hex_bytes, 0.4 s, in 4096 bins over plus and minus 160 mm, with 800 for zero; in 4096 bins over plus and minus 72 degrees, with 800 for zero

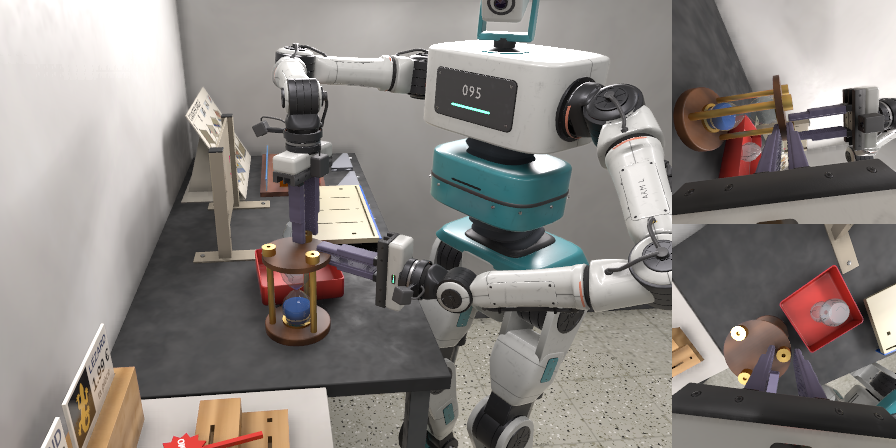R -58 462 964, 0 100 0, 50 0 87, 34. L -19 485 924, -86 0 50, 1 -100 0, 10. Base. Camera 645, 0 42 91, 100 0 0

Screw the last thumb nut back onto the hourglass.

8008008007FD7FE2D5BB4800800800800800800FD1800800800
